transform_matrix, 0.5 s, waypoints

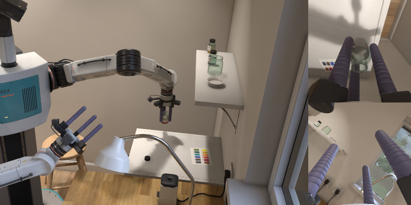R 527 135 463, 14 78 61, -27 -56 78, 86. L 284 727 138, 1 0 -100, -88 47 0, 40. Camera 1595 -473 1202, -67 57 -48, 62 78 5
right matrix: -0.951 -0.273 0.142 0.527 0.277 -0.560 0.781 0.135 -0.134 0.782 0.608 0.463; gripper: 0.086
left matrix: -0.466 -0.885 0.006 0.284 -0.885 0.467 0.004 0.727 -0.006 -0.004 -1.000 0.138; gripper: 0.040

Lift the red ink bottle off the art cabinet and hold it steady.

right matrix: -0.942 -0.326 0.081 0.552 0.327 -0.835 0.443 0.115 -0.077 0.444 0.893 0.420; gripper: 0.082
left matrix: -0.340 -0.941 0.002 0.341 -0.941 0.340 -0.003 0.624 0.003 -0.003 -1.000 0.217; gripper: 0.031
